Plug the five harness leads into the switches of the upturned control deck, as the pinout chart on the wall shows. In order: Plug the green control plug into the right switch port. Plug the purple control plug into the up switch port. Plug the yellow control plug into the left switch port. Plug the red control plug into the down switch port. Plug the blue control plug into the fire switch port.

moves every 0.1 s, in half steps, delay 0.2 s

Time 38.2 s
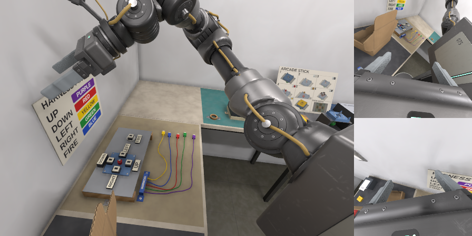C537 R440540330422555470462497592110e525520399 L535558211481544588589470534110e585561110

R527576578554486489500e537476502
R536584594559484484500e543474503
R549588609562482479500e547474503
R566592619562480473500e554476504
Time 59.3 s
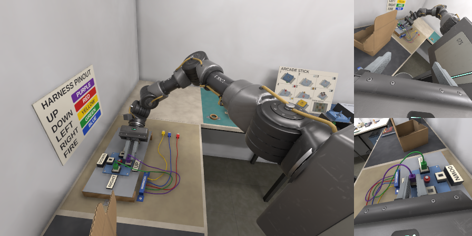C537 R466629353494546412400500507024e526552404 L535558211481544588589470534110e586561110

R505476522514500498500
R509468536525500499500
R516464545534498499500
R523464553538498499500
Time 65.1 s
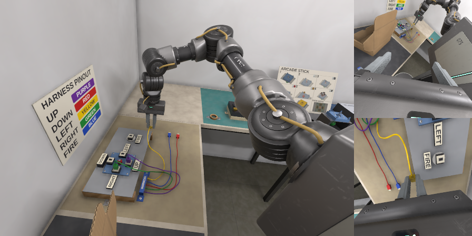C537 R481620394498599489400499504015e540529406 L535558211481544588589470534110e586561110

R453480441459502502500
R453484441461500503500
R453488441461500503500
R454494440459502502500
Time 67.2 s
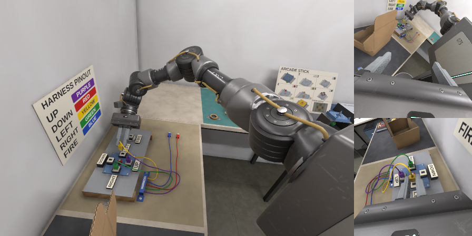C537 R457622363494555417400500507015e520547402 L535558211481544588589470534110e586561110

R503518499
R500516500
R500516500
R500518500
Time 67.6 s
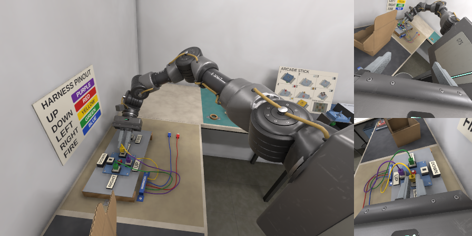C537 R458626363494555417400500507015e520548402 L535558211481544588589470534110e586561110

R500520500
R500526500500502500500
R500532500
R500530500504500497500
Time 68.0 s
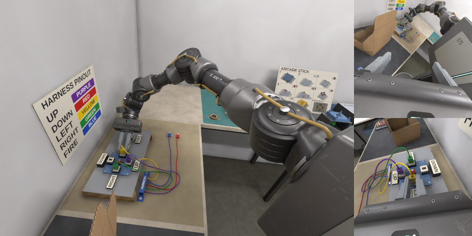C537 R458628363494554416400499507015e519549401 L535558210481544588589470534110e586561110

hold
hold
hold
R500512500
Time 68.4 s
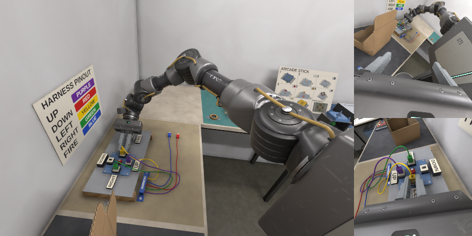C537 R458629363493553415400499507015e518550401 L536558210481544588589470534110e586561110

R500500500
R500496500
hold
hold
hold
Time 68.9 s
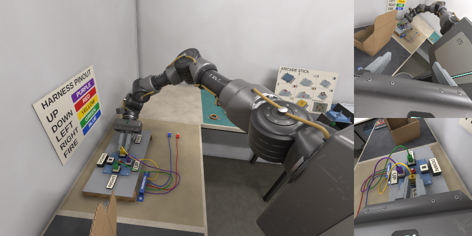C537 R458629363494554416400500507015e519549401 L535558211481544588589470534110e586561110

hold
R500498500500500500510
R500500500499500502509
hold
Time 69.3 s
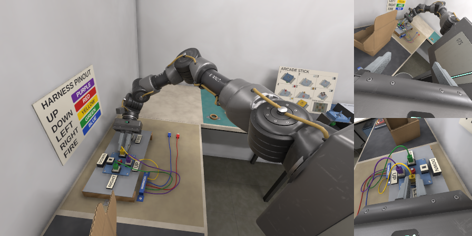C537 R458629363494555417400500507015e519549401 L535558211481544588589470534110e586561110

R501498503500500500500
R505484513505500498500
R510470525514502498500e519484507
R524460536526502497500e533470514
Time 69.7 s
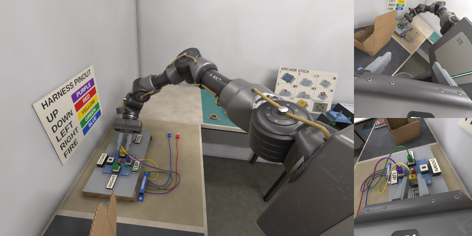C537 R458628363494555417400500507024e519549402 L535558211481544588589470534110e586561110

R540458546535500497500e542458514
R556464554540500495500e553450515
R562468555540500495500e559450516
R567478555540500495500
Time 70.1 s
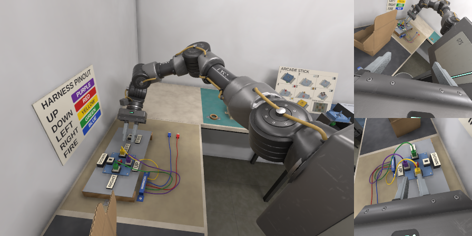C537 R464621372494570429400500508024e525543404 L535558211481544588589470534110e586561110

R571486555540500495500
R574494554540500495500
R574498550540502495500
R574502550542502496500
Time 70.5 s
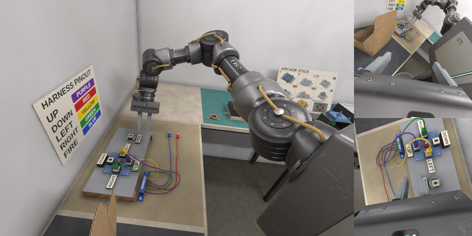C537 R478617383496587452400501509024e538533406 L535558211481544588589470534110e586561110

R576508550542500496500e555466498
R576512549539500497500e551472496
R577518547540502495500e546474496
R574524545540502495500e533480496
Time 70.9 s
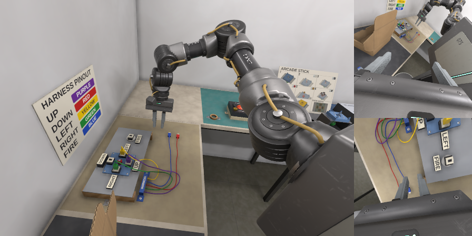C537 R493618393498598479401501510024e549524406 L535558211481544588589470534110e586561110

R569532541540500495500
R562538537540500495500
R552544530540502495500
R536544522539502497500
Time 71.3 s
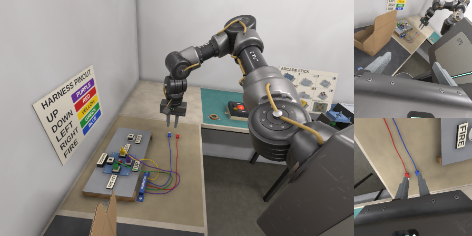C537 R508623402501600507401501511024e557520405 L535558211481544588589470534110e586561110

R522540513537502498500
R510530507528500498500
R505520503517500497500
R502512501
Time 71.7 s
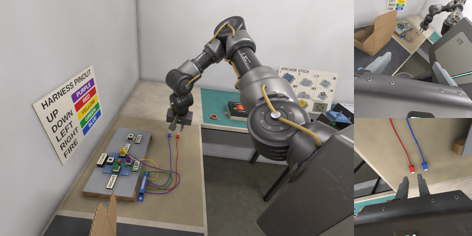C537 R515632406504594533401500513024e550522406 L535558211481544588589470534110e586561110

R502506501503500499500
hold
hold
hold
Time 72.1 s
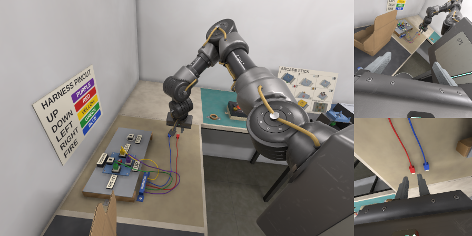C537 R515634406505592538401500512024e544525406 L535558211481544588589470534110e586561110

R501524507516500499500
R502546514528500498500
R501552512523500498500
R500542509
R502528505
